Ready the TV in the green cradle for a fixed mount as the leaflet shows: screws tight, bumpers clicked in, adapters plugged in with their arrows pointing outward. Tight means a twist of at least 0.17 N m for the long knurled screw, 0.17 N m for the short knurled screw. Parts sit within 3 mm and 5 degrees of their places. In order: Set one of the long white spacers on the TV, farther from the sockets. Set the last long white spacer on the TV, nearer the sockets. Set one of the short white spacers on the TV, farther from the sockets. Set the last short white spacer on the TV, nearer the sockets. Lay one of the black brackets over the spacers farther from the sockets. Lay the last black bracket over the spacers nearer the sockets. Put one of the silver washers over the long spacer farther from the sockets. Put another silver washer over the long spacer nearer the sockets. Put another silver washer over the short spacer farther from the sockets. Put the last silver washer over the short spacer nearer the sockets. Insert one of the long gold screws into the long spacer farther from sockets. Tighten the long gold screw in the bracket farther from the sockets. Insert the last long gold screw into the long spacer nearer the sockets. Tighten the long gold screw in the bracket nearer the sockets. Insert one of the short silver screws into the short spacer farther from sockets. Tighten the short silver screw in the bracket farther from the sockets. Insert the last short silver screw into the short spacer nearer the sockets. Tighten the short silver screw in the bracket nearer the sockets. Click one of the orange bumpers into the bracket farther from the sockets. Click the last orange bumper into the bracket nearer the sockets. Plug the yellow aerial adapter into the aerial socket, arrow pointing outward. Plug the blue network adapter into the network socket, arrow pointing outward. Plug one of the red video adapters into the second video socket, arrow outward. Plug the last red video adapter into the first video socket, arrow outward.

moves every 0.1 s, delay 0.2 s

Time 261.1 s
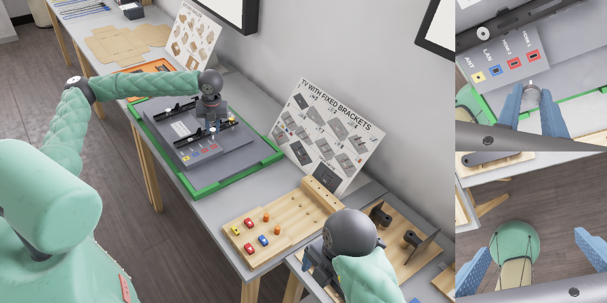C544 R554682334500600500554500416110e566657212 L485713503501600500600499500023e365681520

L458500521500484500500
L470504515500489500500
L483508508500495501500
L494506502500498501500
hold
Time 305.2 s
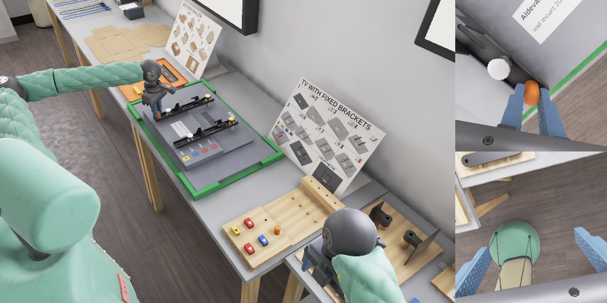C544 R554682334500600500554500416110e567657212 L427731550500600500454500411018e311668499

hold
hold
L500504499
L500498499
L500496499
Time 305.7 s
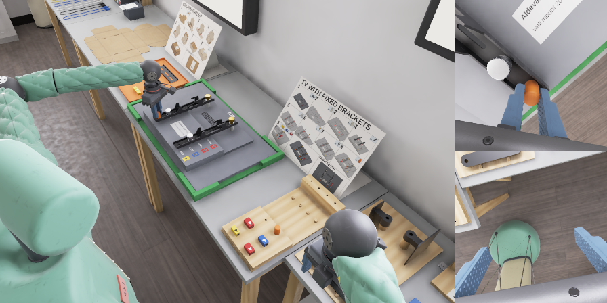C544 R554682334500600500554500416110e567657213 L427731550500600500454500411018e312668499

hold
hold
hold
L500498498
hold
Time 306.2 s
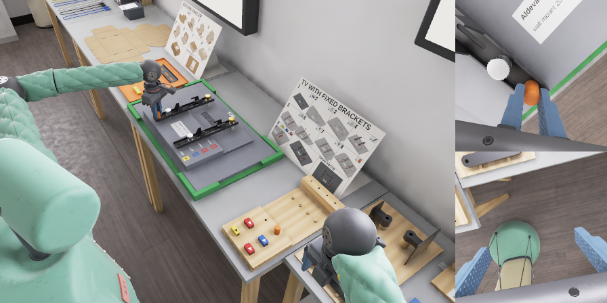C544 R554682334500600500554500416110e566657212 L427731550500600500454500411018e311668499

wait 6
L500498499500500500512
hold
hold
hold
hold
L499490498
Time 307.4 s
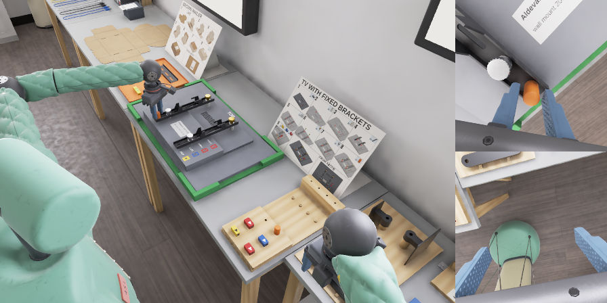C544 R554682334500600500554500416110e567657212 L427731550500600500454500411030e311668499

L499478498
L507474490
L519480476
L529487466
L534494461
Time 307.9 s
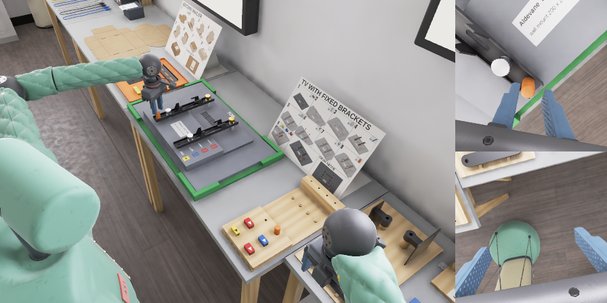C544 R554682334500600500554500416110e566657212 L430723545500600500454500411030e313668499

L534498459
L534499458
L534498459
L534498458
L534498458
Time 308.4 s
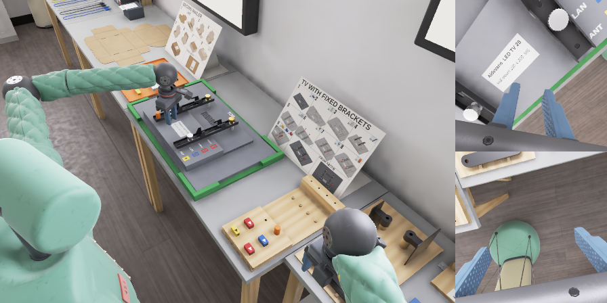C544 R554682334500600500554500416110e567657213 L447722526500600500454500411030e321671505

L535498458e538511518
L536498458
L535498458
L535499457
L535498458
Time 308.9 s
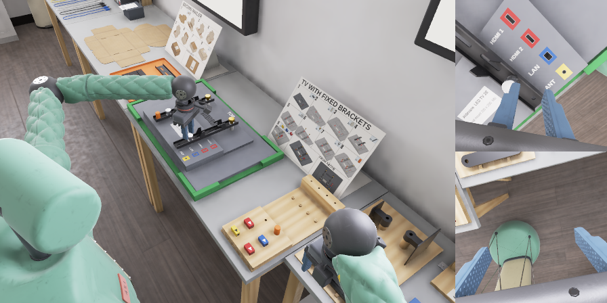C544 R554682334500600500554500416110e567657213 L466722504500600501454500411030e338677513

L534498459e549511513
L535498458
L534498459
L534498458
L535499458
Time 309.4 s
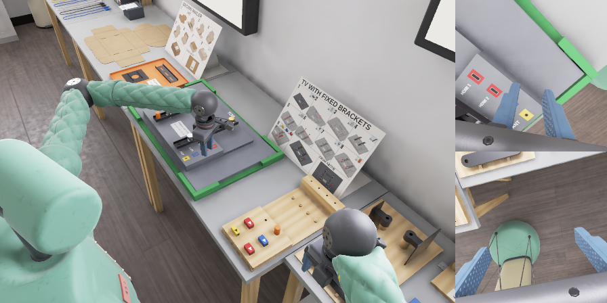C544 R554682334500600500554500416110e567657213 L485722481500600500454500411030e364683520

L535499459e558509502
L534498459e557506500
L533498459
L533499459
L534498460
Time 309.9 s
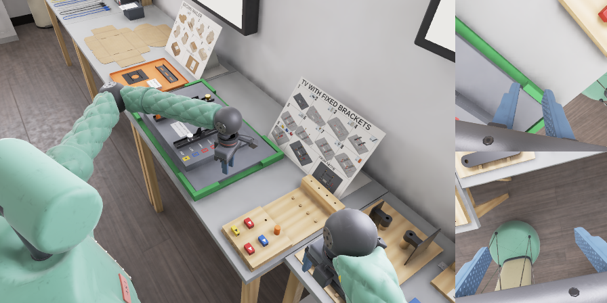C544 R554682334500600500554500416110e566657212 L506722456499600500454500411030e400688520

L534499460
L533499460
L533499460e553504485
L532499460e552489484
L532500461e550483483
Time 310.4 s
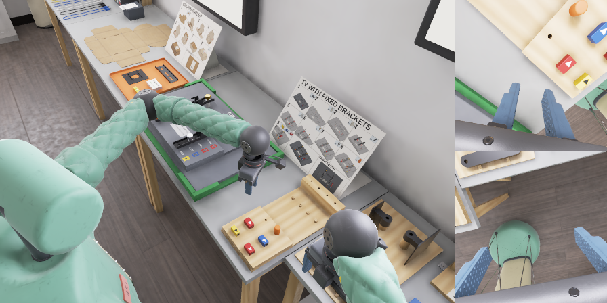C544 R554682334500600500554500416110e566657212 L525722434499600500454500411030e431691513

L533503461e550492479
L529513465499500499500e541508479
L522526474e529518482
L512530484e517519488
L504526493
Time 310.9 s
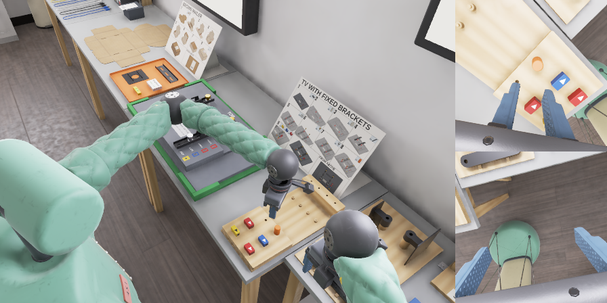C544 R554682334500600500554500416110e567657213 L540726415499600500454500411030e451688505

L500515499
L499505500
hold
hold
hold
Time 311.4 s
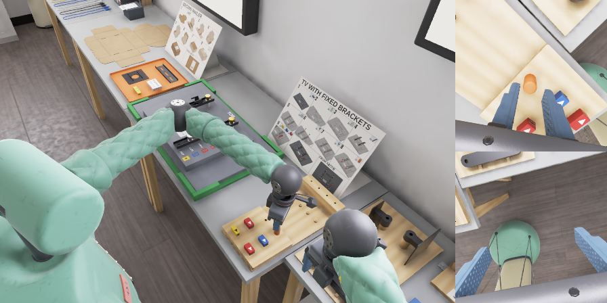C544 R554682334500600500554500416110e567657213 L543736412500600500454500411030e455694502

hold
hold
L498499502
L497499502
hold
hold
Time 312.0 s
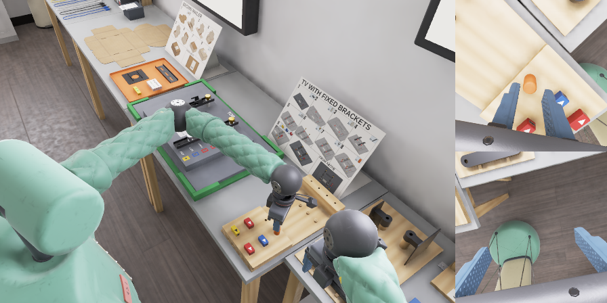C544 R554682334500600500554500416110e567657213 L543736413500600500454500411030e455694502

L500507500
L500515500
L499517500
L499514501
L498508500
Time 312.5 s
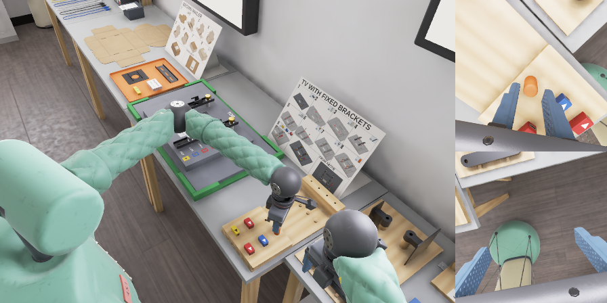C544 R554682334500600500554500416110e567657213 L543739413500600500454500411030e454696502

hold
L499498500
L499498500500500500479
hold
hold
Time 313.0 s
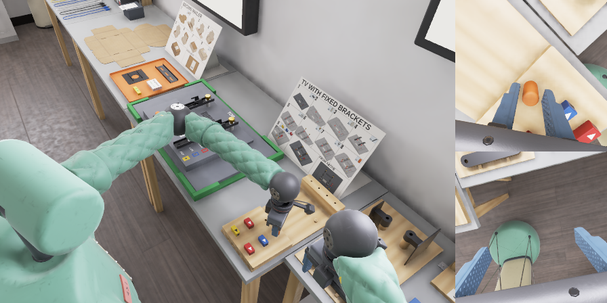C544 R554682334500600500554500416110e567657213 L543744413500600500454500411030e454698502

hold
hold
hold
L499486501
L499473501
L497460501
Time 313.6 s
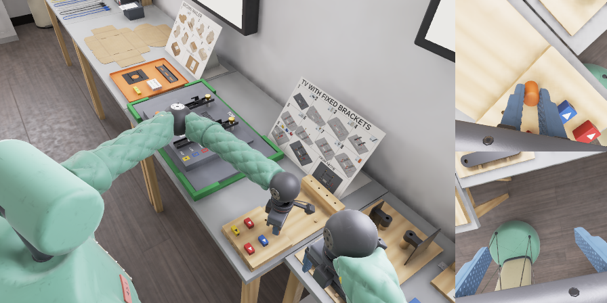C544 R554682334500600500554500416110e567657213 L543744413500600500454500411019e454698502

L494452504e502476503
L486454514
L475464524500500500500
L467478533
L463490538
